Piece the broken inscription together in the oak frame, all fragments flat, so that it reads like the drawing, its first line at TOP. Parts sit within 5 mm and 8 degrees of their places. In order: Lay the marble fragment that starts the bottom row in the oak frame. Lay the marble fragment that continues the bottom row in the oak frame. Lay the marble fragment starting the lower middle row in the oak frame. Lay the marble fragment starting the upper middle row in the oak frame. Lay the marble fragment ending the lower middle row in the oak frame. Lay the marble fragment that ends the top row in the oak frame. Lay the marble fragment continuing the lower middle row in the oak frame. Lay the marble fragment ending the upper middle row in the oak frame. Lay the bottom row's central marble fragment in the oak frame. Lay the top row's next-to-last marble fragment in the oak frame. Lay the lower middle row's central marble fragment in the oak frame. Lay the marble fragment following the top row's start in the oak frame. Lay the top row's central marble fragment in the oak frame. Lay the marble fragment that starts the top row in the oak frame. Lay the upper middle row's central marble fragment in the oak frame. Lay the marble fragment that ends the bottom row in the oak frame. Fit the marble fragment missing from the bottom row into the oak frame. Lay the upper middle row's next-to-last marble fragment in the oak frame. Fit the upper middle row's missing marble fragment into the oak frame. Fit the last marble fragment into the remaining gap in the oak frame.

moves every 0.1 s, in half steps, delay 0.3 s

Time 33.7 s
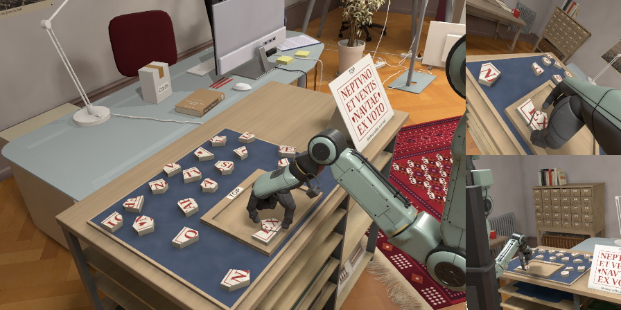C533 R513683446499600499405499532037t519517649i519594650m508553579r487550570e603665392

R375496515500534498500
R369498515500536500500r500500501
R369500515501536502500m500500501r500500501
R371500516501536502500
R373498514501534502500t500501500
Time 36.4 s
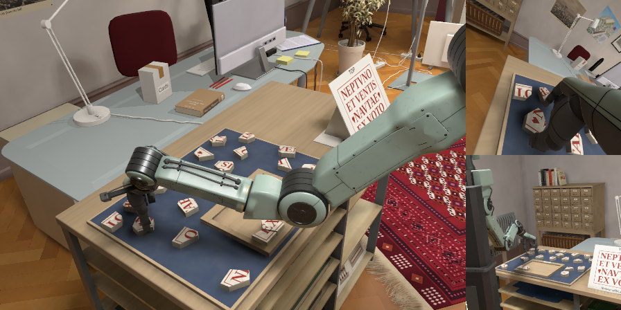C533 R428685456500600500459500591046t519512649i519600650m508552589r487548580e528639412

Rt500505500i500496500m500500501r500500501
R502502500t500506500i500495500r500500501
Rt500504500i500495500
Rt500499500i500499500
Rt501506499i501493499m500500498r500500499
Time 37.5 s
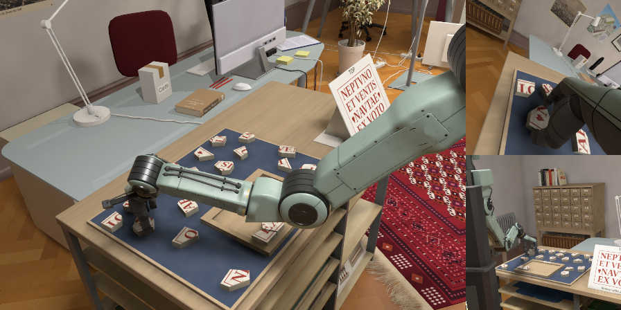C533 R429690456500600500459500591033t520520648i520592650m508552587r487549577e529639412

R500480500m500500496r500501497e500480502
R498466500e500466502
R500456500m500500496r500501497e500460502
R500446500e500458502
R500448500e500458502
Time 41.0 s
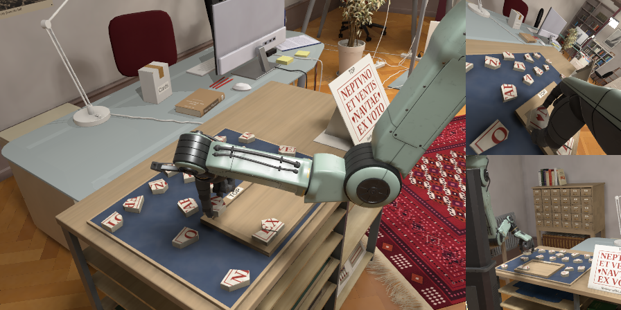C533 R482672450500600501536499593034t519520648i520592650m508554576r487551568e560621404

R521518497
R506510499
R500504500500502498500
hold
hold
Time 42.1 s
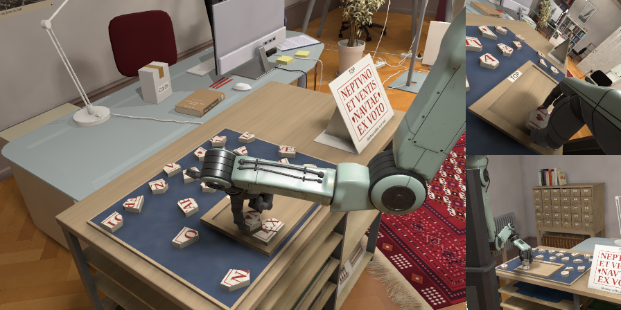C533 R502682448501600500562500579034t521520648i520592650m508554576r487552568e570624403

R500516498
R502514499
R503508497
R503504495
hold
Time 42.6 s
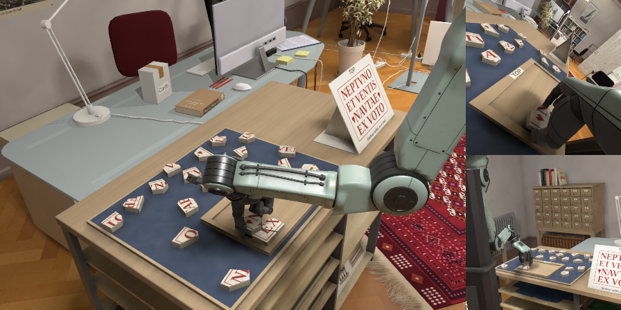C533 R502685447501600500560499580034t520520648i520592650m508554576r487552568e570625403

R500502498
hold
hold
hold
hold
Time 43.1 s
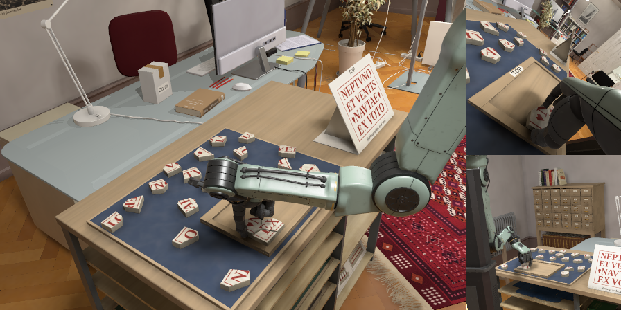C533 R502687447501600500560499580034t520520648i520592650m508554576r487552568e571625403

hold
hold
hold
R502502500t501509499i501491499
Rt501500500i500499500
Rt500499500i500501500
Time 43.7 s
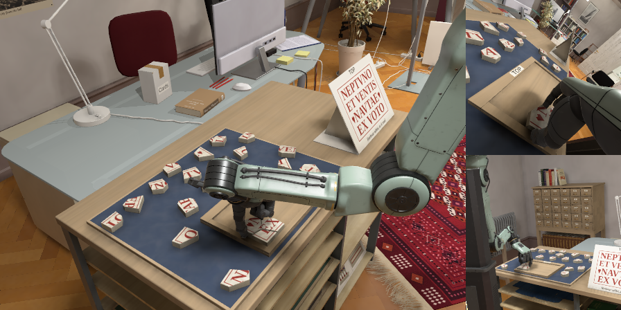C533 R502687447501600500560500580034t520520648i520592650m508554576r487552568e571625403

hold
Rt499500500i500501500
Rt500499500i500501500
R500494500t500498500i500503500
R500486500t500502500i500499500m500498513r500497512
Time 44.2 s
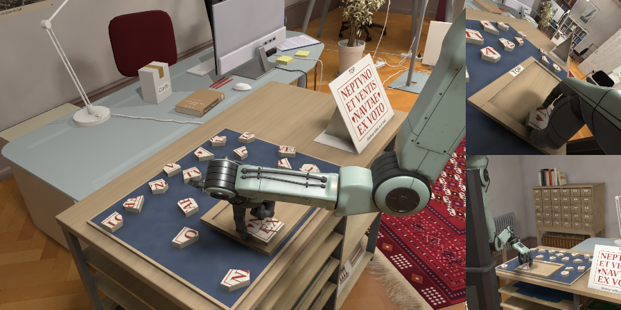C533 R503687447501600500560500580037t520518649i520594650m508554576r487552568e571625403

R501474504500496500500t500505500i500495500
R505466512500488500500i500495500
R513470532500472500500t500504500i500495500
R518480552500454500500t500503500i501496500
R526490564500442500500t500510499i501490499m500501497r500500497
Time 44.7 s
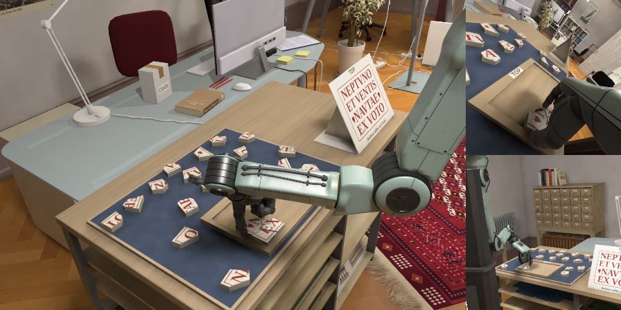C533 R503684447501600500559500581035t520519649i520594650m508552586r487549576e572625403

R529498569502438500500t500501500i500499500m500501501r500500501
R529502569501438502500r500500501
R524500563501444502500
R521500557501448502500
R520500554502450500500
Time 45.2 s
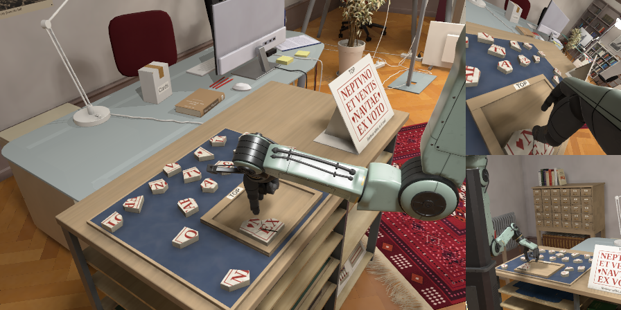C533 R508679461501600499520500598022t520528648i520584649m508553587r487549578e586627401

R520500552502454500500
R519500548501456502500
R520502546501458502500
R519500548501460502500
R517500547502460500500
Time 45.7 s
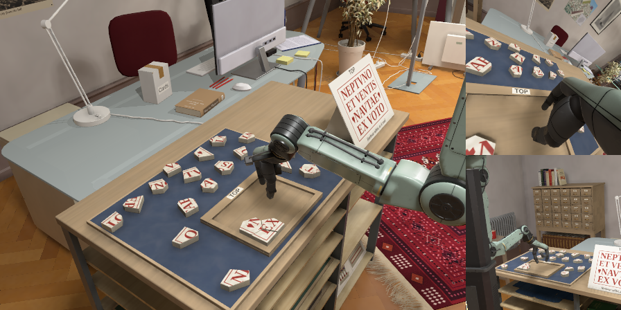C533 R514679477501600499470501595028t520524649i520588650m508553590r487549580e595628398

R517500547502458500500
R517500547500458500500
R518500545500458500500
R520498546500458500500
R521498550500456500500
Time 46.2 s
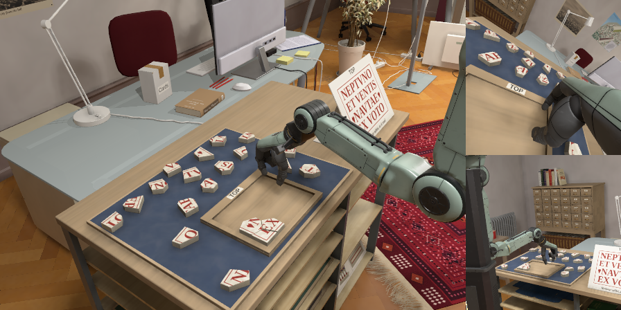C533 R519679490500600500435500576028t520524649i520588650m508553590r487549580e593628401

R521500557500452500500
R521500559500448500500
R523500559500448500500
R524500561500446498500
R523502557500448498500
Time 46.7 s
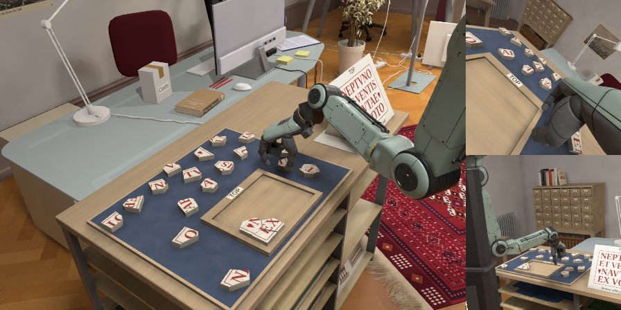C533 R524679504500600500409500542028t520524649i520588650m508553590r487549580e588626417

R517506541500462500500
R509512523500478500500
R504510509500490500500
R501506502
hold
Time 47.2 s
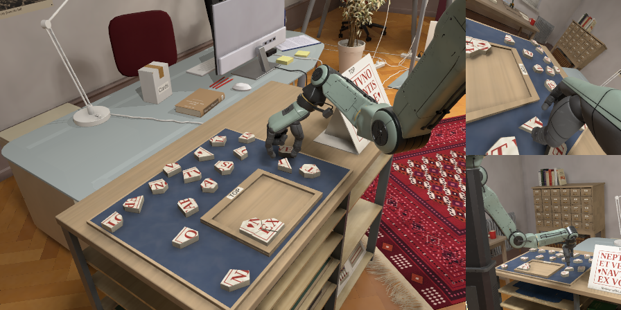C533 R530680519500600500400500497028t520524649i520588650m508553590r487549580e583617443

hold
hold
hold
hold
R498508500
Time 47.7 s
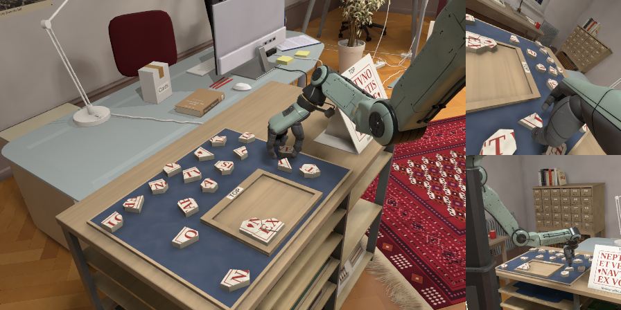C533 R530682520500600500400500492028t520524649i520588650m508553590r487549580e583615446

R498518500
R500524500
R500526500t500502500i500499500
R500524500
R500518500t500507499i500494499m500500498r500500498
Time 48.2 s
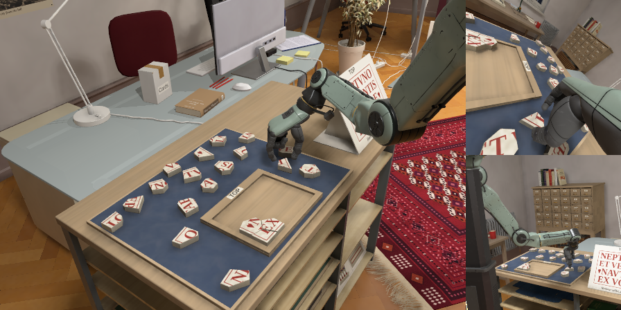C533 R530685520500600499400500492028t520524649i520588650m508553590r487549580e583615446

R500510500t500502500i500498500m499500500r500499500
R500506500t500504500i500495500
Rt499506501i500494501m500500501r500500501
Rt500509500i501490500
Rt500503499i500496499
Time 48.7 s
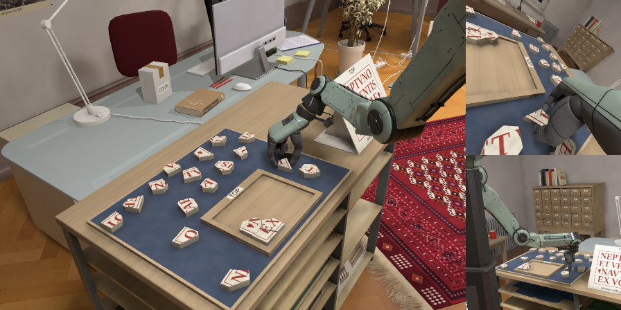C533 R530690520500600499400500492022t520528648i520585650m508553589r487548579e582614447

Rt501509497i501491497m500500497r500500497
Rt502515495i502485495m500499496r500500496
Rt502516496
Rt502517496i503484496m500500496r500500496
Rm500500496
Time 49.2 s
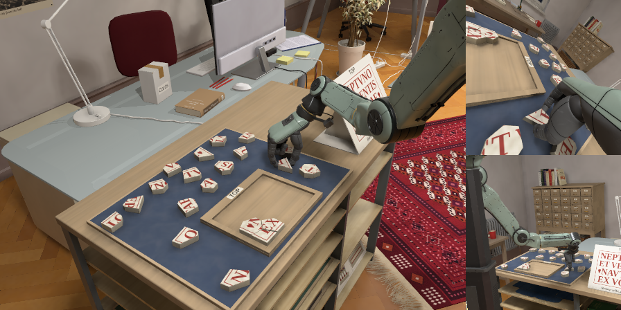C533 R530690520500600500400500492016t519531648i520581650m508553588r487548578e582614447

Ri502484496m500500496r500500497
R500494500m500500496r500501497
R500486500
R500470500m500500496r500501497
R500454498
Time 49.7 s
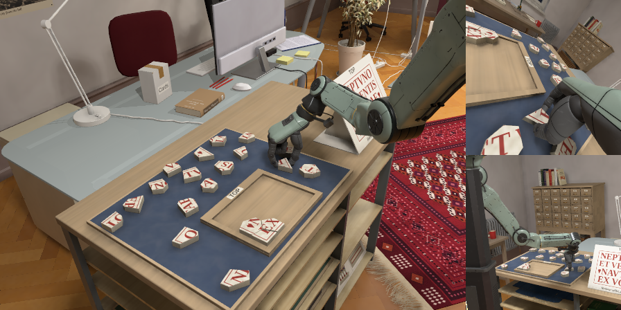C533 R530690520500600500400500492015t520532648i520581650m508552582r487548573e582614447

R496450491500508500500m500501497r500501497
R488456481500518500500
R476474461500538500500
R468490445498554500500m500501499r500502499
R467498441498558500500
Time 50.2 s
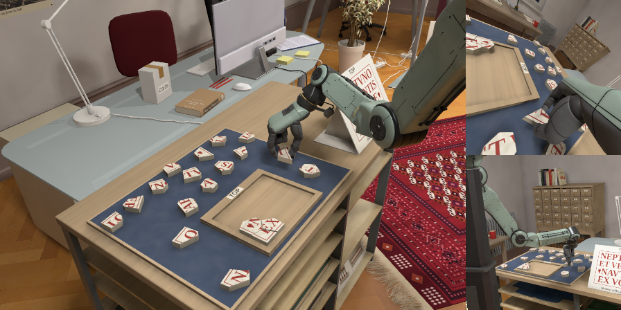C533 R529680519500600500400500497015t520532648i520581650m508553577r487550569e583616444

R468498447500554500500
R469500449502552500500
R471500452500550500500
R474500455500546500500
R474500457500544502500
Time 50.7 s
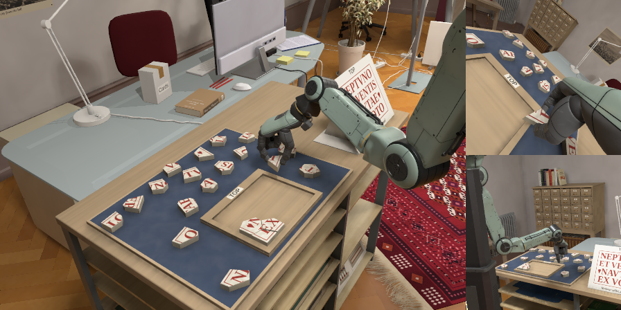C533 R521677505501600499410501544016t520532648i520581650m508554576r487552567e586625421

R474502457500542502500
R475500459500542500500
R475498459500544500500
R475500459500542500500
R473500458500542500500
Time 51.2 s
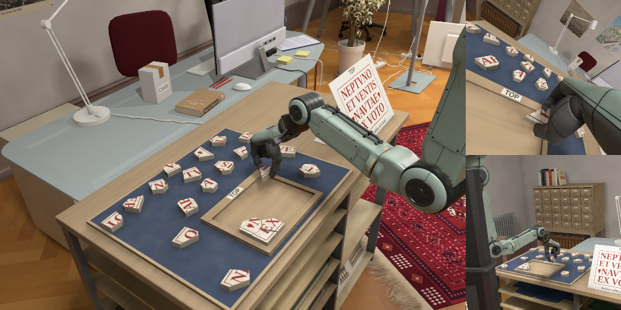C533 R514677493500600499437500578016t520532648i520581650m508554576r487552567e590627406

R473500458500544500500
R472500456500548500500
R471500452498550501500
R469500449498550501500
R468500447498554500500
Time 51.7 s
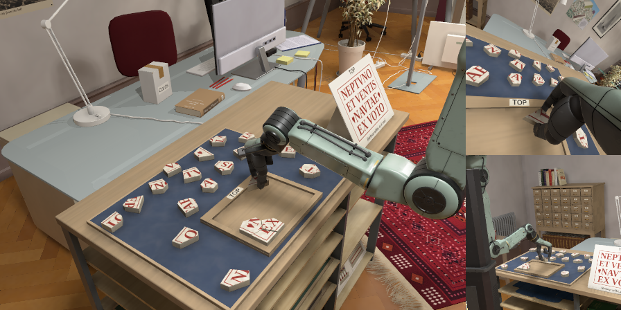C533 R507677481500600500475500597016t520532648i520581650m508554576r487552567e589628403

R465500442498560500500
R461500439498564500500
R462502437498564500500
R462506437496564499500
R469512451496552499500
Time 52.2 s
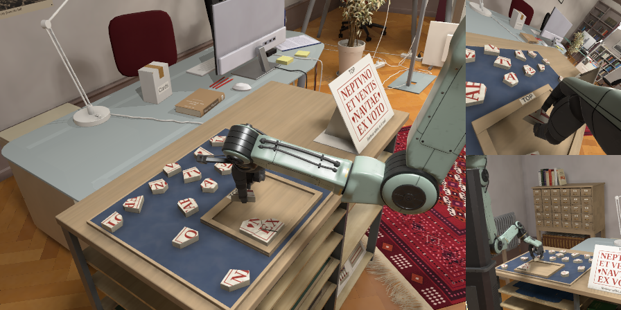C533 R498677466498600501528500596016t520532648i520581650m508554576r487552567e577626405

R480518471497532497500
R493520486496516499500
R499512496
R500506500
hold
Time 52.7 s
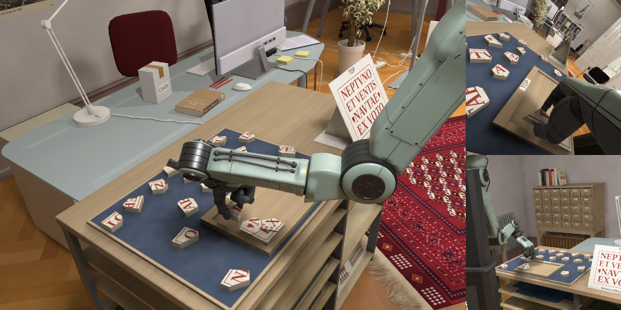C533 R490680453500600501567499574016t520532648i520581650m508554576r487552567e557620407

hold
hold
hold
R500502498502500500500
R501504496504498501500
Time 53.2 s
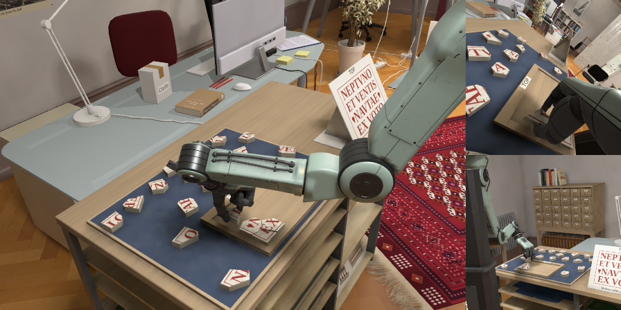C533 R490682453499600500568501573016t520532648i520581650m508554576r487552567e556619407

R501510496
R500516498
R498518500
R498514500
R500508498
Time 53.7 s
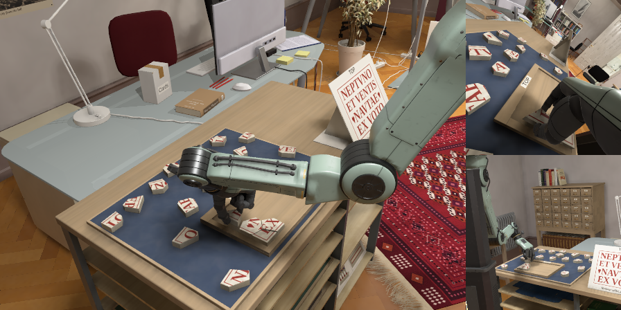C533 R490683452499600502567499574016t520532648i520581650m508554576r487552567e557620407

R501502496
R501500496
R500502498
hold
hold
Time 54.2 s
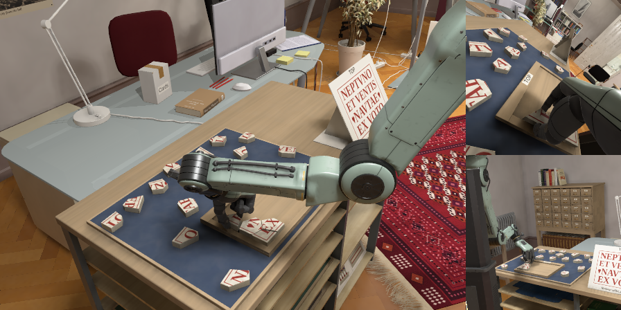C533 R490686452499600502567500574016t520532648i520581650m508554576r487552567e556620407

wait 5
R500502500t501508498i501492498
Rt500501500i500499500
Rt500499500i500501500
hold
Rt500499500i500501500
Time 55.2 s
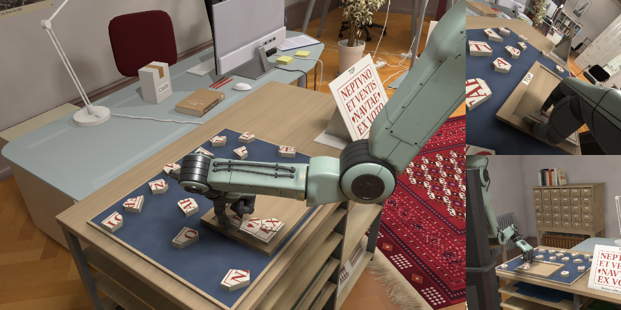C533 R490687452499600502567500574016t520532648i520581650m508554576r487552567e556620407

Rt500499500
R500494500i500501500
R500482500
R498464508500494500500t500495500i500504500m500499503r500499502
R495448521500486500500t500491500i500508500m500498508r500497507
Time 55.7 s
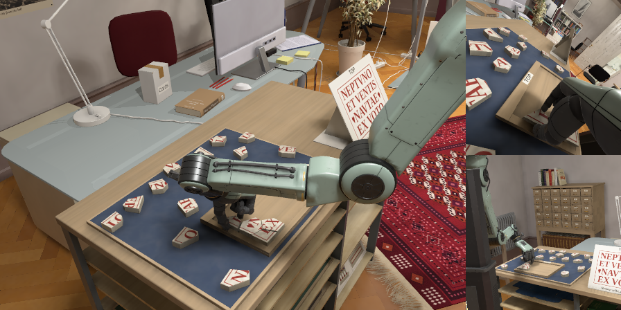C533 R490687452499600502567500574019t519530648i520583650m508554576r487552567e556620407

R485444554500468500500t500488500i499511500m500498509r500497508
R477448585500450500500t500488500i499512500m500499508r500497508
R474452599500440498500t500488500i500512500m500500506r500499506
R473454601500438498500t500488500i500511500m500501504
R474456599500438500500m500501503
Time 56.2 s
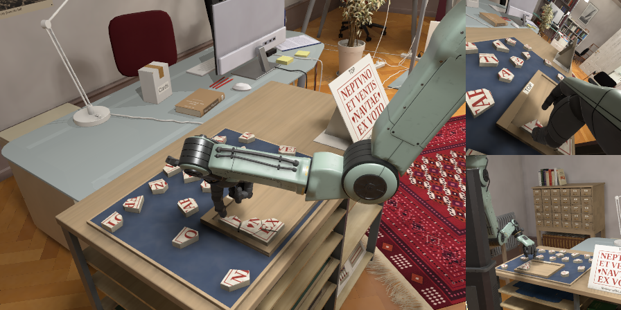C533 R488676458498600501557500582030t519522648i520591650m508552583r487549573e558620408

R475456595501440502500i500504500r500500501
R475454593501442502500t500498500
R475454593502442500500
R475456595502442500500
R473458594501442502500
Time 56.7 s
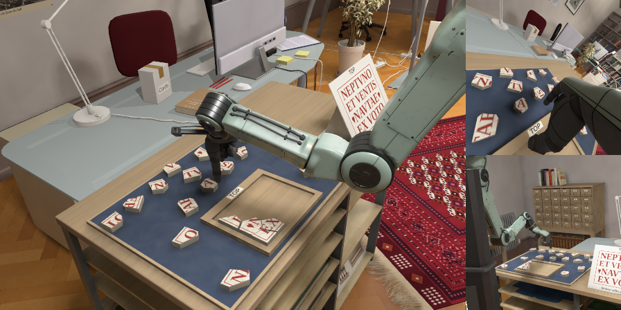C533 R481664485500600499503501600053t519507648i519605650m508553589r487548579e560620416

R473460592501442502500
R476464591501444502500
R476470591500444502500
R474474588500446502500
R477480577501454502500
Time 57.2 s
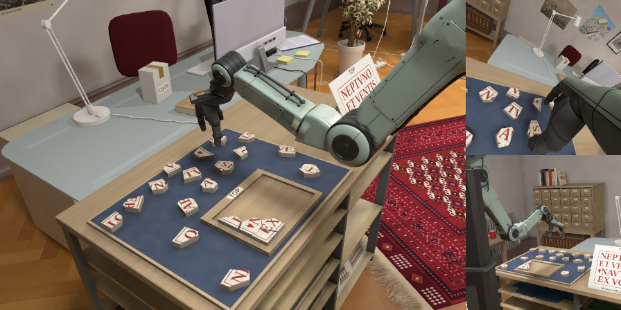C533 R474652510501600499450501586054t519506648i519606650m508553589r487548579e556614432

R483486562501462502500
R485490554500464502500
R486490548500470502500
R490492535500478502500
R495496521501488502500
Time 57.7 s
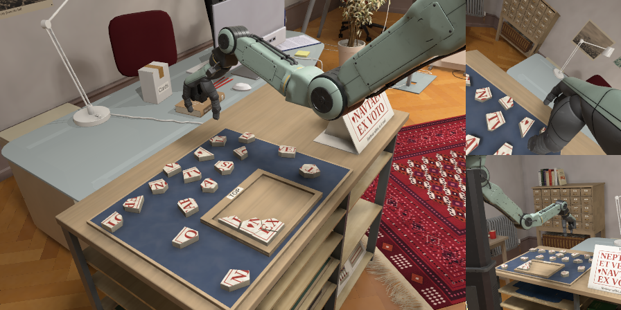C533 R468646532501600500416501554054t519506648i519606650m508553589r487548579e550598454

R496498507502494500500
R498500500500498500500
hold
R500500498
hold
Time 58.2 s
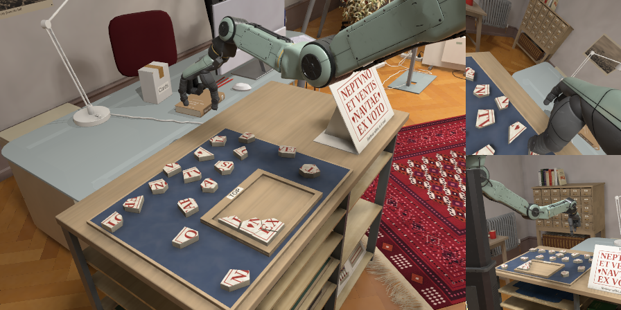C533 R466644541501600500407500538054t519506648i519606650m508553589r487548579e547586464

hold
R500502500
R500510500e500512500
R500522500e500526498
R500534500e500538498
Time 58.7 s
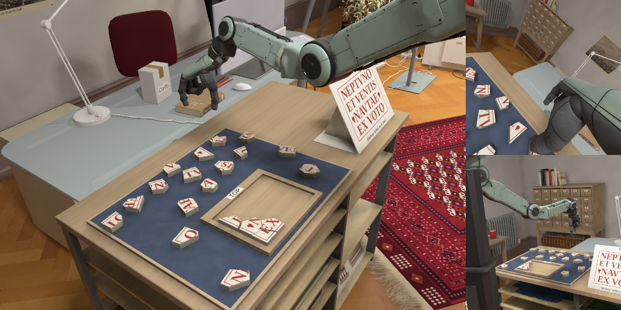C533 R465644540500600500407500538054t519506648i519606650m508553589r487548579e547586464

R500544500e500544498
R500552500e500546498
R500554500e500544500
R500548500e500544500
R500546500e500544498
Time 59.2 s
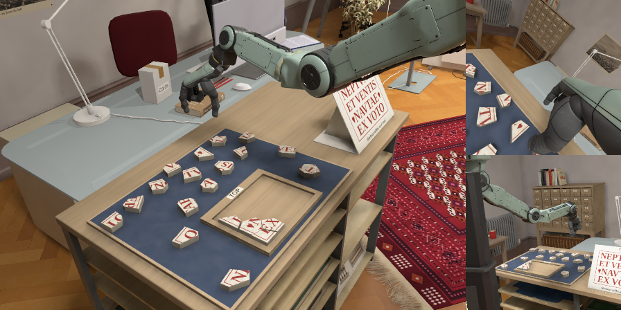C533 R466652540500600500407500538054t519506648i519606650m508553589r487548579e547593464

R500542500e500544498
R500540498e500544498
R500542500e500542498
R500542500e500542500
R500542500e500544498
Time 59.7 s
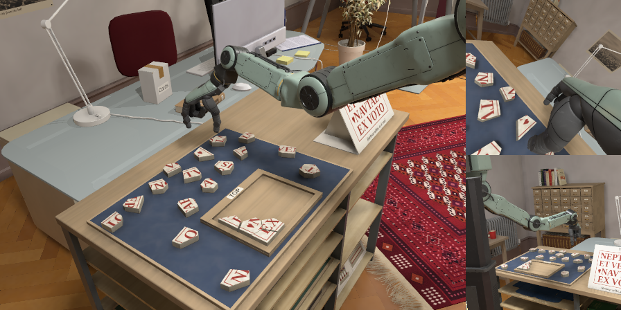C533 R465666540500600500407500538054t519506648i519606650m508553589r487548579e547606464

R500542500e500544498
R500538500e500544498
R500530500e500544498
R500518500e500530498
Re500510498
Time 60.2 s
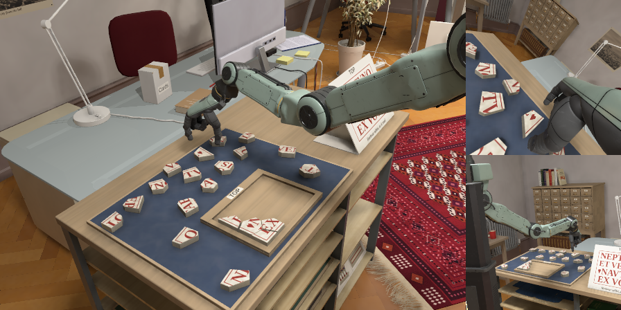C533 R466678540500600500407500538054t519506648i519606650m508553589r487548579e547618464

hold
R500502498
hold
hold
R498508500
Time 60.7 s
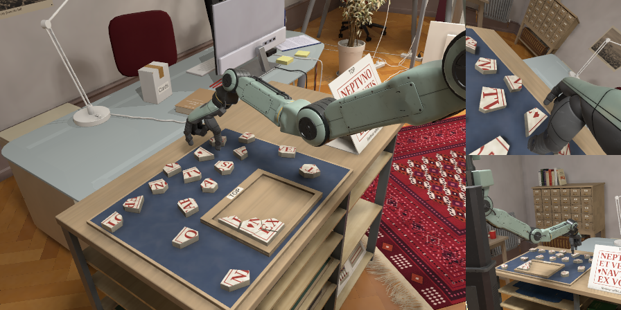C533 R465682540500600500407500538054t519506648i519606650m508553589r487548579e547624464

R498516501
R500522502
R500526500t500503500i500499500
R500524500i500498500
R500518500t501508500i501493500m500500498r500500498
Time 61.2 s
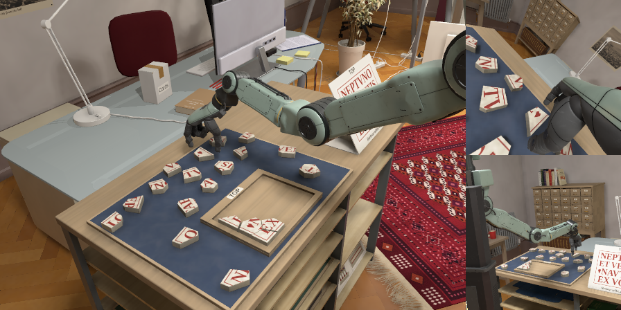C533 R465684540500600500407500538054t519506648i519606650m508553589r487548579e546623465

R500512500t500503500i500498500m499500500r500500501
R500506500t500505500i500496500r500500501
R500502500t500505500i500495500m500500501r500500501
Ri500495500
Rt500501500i500499500
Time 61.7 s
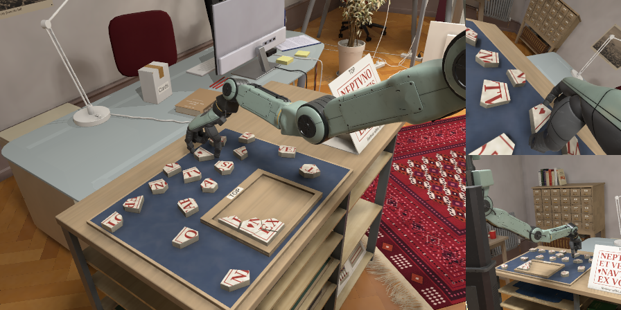C533 R465689540500600500407500538046t520512648i520601650m508553588r487548579e546623465

Rt500508500i500492500m500500498r500500498
Rt501515499i501485499m500500496r500500496
Rt501519498i502482498
Rm500500496r500500496
Rt501519498i502481498m500500496r500500497
Rm500500496r500500497
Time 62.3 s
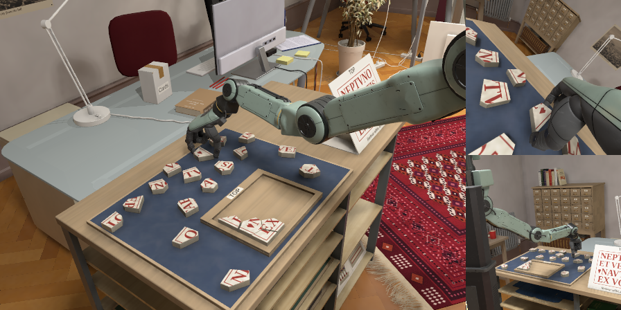C533 R465690540500600500407500538042t519514649i519599650m508553587r487548577e546623465

R500494500m500500496r500501497
R500488500
R500472500m500500496r500501497
R500456498
R510450492m500501497r500501497
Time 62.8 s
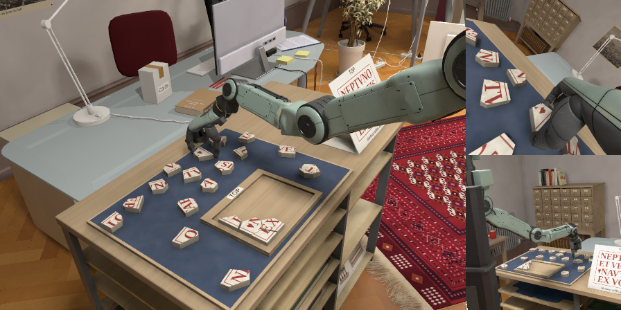C533 R465689540500600500407501538042t519515649i520599650m508553581r487549572e546623465

R521456482500498500500
R538472470500496500500
R553486459498496500500m500500499r500502499
R561494451498494500500
R569498445498494500500
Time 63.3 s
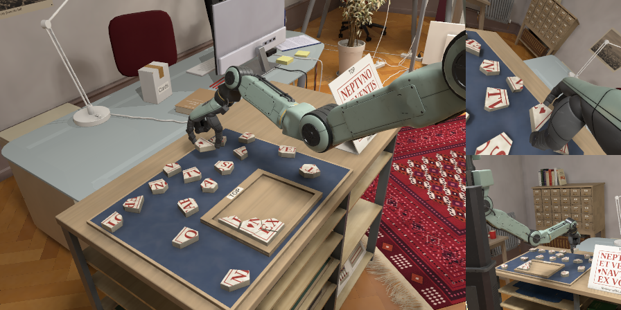C533 R468678538500600501407500537042t519515649i519599650m508554576r487550568e548627462

R577502438498494500500
R586502434498492500500
R594500428498492500500
R599500421499492498500
R602502418499492498500
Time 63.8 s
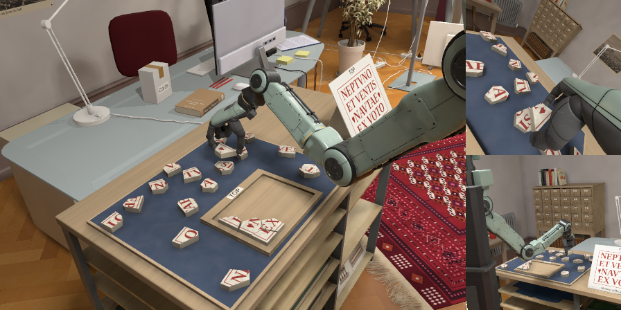C533 R487677523500600501405499532042t519515649i519599650m508554576r487552568e561644450

R604502418498492500500
R602502418496490499500
R599504423497492497500
R591508430497492497500
R570512443
